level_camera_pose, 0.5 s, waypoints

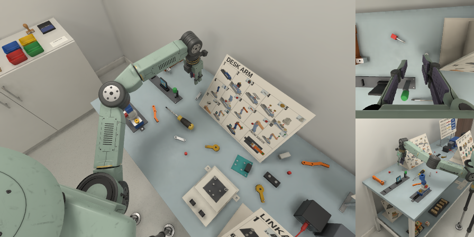R 55 678 643, 10 98 18, 64 8 -76, 36. Base. Camera 795, -5 86 50, 100 5 0
R514670411510598518564508424036 B500500500

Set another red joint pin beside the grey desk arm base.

R516674432500594535599505486036
